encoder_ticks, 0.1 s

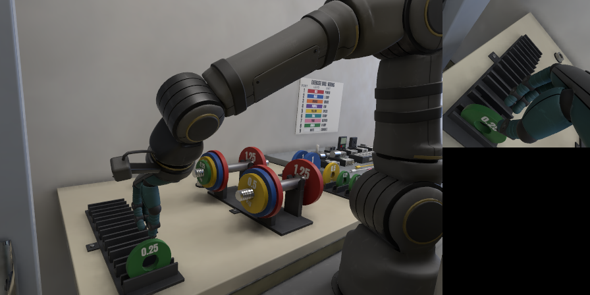R joints -61 -1 8 120 -43 54 93, 281 311 103, -1 0 -100, 100 0 -1, 17, tips 12 25 105, 20 54 105, 5 55 105. Torso joints 452. Base. Camera -88 439 301, 80 -57 -18, -57 -82 4
1359,2042,2138,3415,1556,2660,3101,17,12,25,105,20,54,105,5,55,105,452,0,0,2048

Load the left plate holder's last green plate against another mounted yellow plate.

1360,2051,2139,3424,1546,2647,3117,18,12,24,105,20,54,105,5,55,105,452,0,0,2048
